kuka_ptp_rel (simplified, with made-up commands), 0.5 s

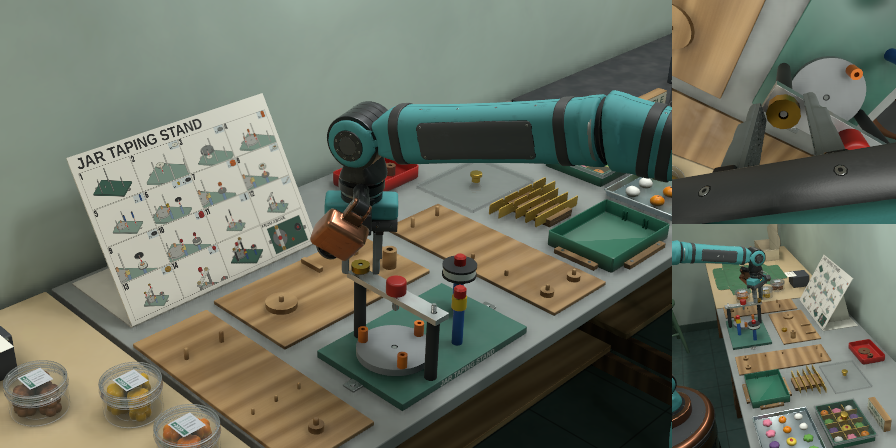R joints -6 -3 106 0 76 -118, 621 60 135, 0 0 -100, -83 -56 0, 37. Base. Camera -201 1247 997, 52 -71 -48, -81 -59 0

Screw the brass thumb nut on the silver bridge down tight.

PTP_REL {A1 0.01, A2 -0.09, A3 0.11, A4 0.03, A5 -0.11, A6 -2.95}
GRIP(0.0)
